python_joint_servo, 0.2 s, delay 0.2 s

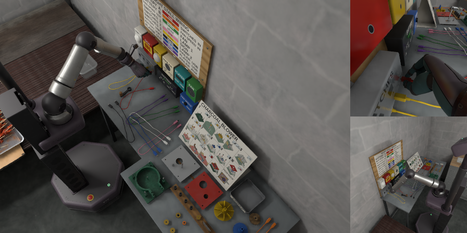R joints -24 66 -2 78 111 -52 5, 672 74 52, 60 -6 -80, -10 -100 0, 0, tips 14 37 123, 16 58 126, 7 45 62, -10 43 56, -22 42 50. Torso joints 753. Base. Camera 27 -1000 1634, 32 39 -87, 79 -61 1
arm.servo_j([-0.413, 1.150, -0.040, 1.362, 1.933, -0.903, 0.081])
arm.gripper.move(0.000)
arm.move_thumb(0.014, 0.037, 0.123)
arm.move_index(0.016, 0.058, 0.126)
arm.move_middle(0.007, 0.045, 0.062)
arm.move_ring(-0.010, 0.043, 0.056)
arm.move_little(-0.022, 0.042, 0.050)
torso.move(0.753)
base.move(0.000, 0.000, 0.000)

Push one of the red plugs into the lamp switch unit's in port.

arm.servo_j([-0.405, 1.170, -0.029, 1.308, 1.952, -0.927, 0.058])
arm.move_thumb(0.022, 0.067, 0.109)
arm.move_index(0.023, 0.024, 0.108)
arm.move_middle(0.006, 0.045, 0.063)
arm.move_ring(-0.010, 0.043, 0.055)
arm.move_little(-0.021, 0.041, 0.051)
